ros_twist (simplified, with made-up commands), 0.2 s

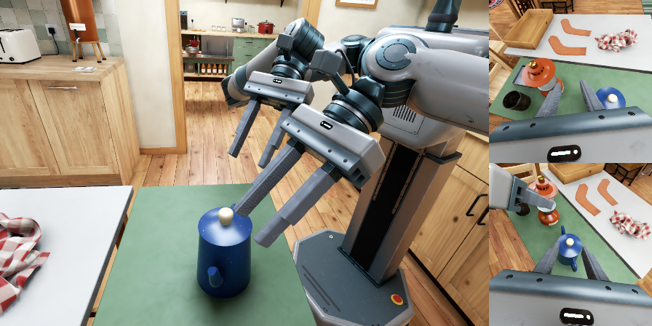R 655 66 280, 60 31 -74, 46 -89 0, 57. L 737 228 285, 71 -1 -71, -2 -100 0, 49. Camera 884 440 529, -43 -74 -52, -88 47 6

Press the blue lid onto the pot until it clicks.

right_twist: {linear: {x: -0.003, y: 0.000, z: 0.004}, angular: {x: -0.04, y: -0.01, z: -0.01}}
right_gripper: {position: 0.060}
left_twist: {linear: {x: 0.000, y: 0.000, z: 0.000}, angular: {x: 0.00, y: 0.00, z: 0.00}}
left_gripper: {position: 0.049}
